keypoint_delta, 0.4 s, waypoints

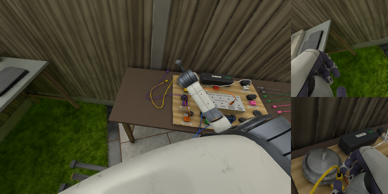R 268 554 515, -11 92 38, 89 -9 46, 1, tips 19 35 107, 18 58 108, 6 45 63, -10 42 56, -22 41 51. L -563 339 66, 0 100 0, 37 0 -93, 10, tips 17 -29 107, 18 -65 108, 6 -43 74, -10 -40 66, -21 -40 59. Base. Head -22 55. Camera 1475, 0 82 57, 100 0 0

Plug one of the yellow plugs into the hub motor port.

R545547463480467552474470545t503527479i507474479m500499501r500500500l500500500 L500500500498500505501500496t500500500i499500500m500500500r500500500l501500499 B500500500
